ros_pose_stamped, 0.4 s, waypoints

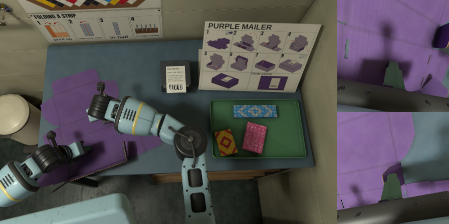R 642 -106 878, 24 7 -97, 3 -100 -6, 0. L 544 9 836, 19 -42 -89, 0 -90 43, 0. Base. Camera 243 -239 1945, 29 -9 -95, -33 -95 -1
right_pose: {position: {x: 0.6422, y: -0.1065, z: 0.8783}, orientation: {x: -0.992, y: -0.012, z: -0.124, w: 0.033}}
right_gripper: {position: 0.0000}
left_pose: {position: {x: 0.5437, y: 0.0089, z: 0.8361}, orientation: {x: 0.971, y: 0.020, z: 0.092, w: 0.219}}
left_gripper: {position: 0.0000}
base: {forward: 0.0000, left: 0.0000, turn_left: 0.000}

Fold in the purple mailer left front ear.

right_pose: {position: {x: 0.6225, y: -0.1237, z: 0.9228}, orientation: {x: -0.996, y: -0.013, z: -0.038, w: 0.077}}
right_gripper: {position: 0.0003}
left_pose: {position: {x: 0.5411, y: 0.0097, z: 0.8192}, orientation: {x: 0.973, y: 0.020, z: 0.089, w: 0.212}}
base: {forward: 0.0002, left: 0.0004, turn_left: 0.000}
